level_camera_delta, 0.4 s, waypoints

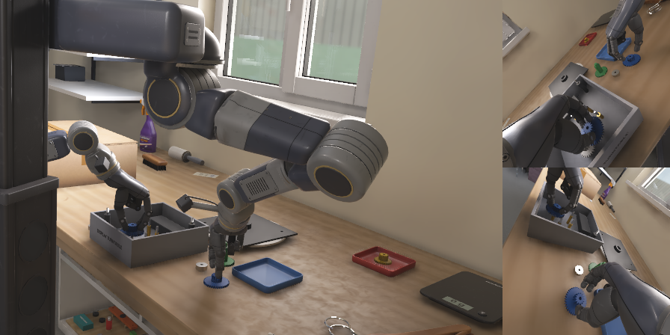R -27 485 1096, 0 100 0, -16 0 99, 32, tips 15 23 125, 24 70 125, 6 71 126, -10 40 66, -21 39 59. L -243 455 1228, 0 100 0, -92 0 -39, 15, tips 16 -34 125, 23 -67 125, 6 -60 125, -10 -43 56, -22 -42 51. Base. Camera 523, 2 23 97, 100 -9 0

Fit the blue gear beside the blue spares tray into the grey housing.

R501510500500500500501t500500500i500500500m500500500r500500500l500500499 L500509500500500500485t499494499i500500500m500506498r500500500l500500500 B500500500
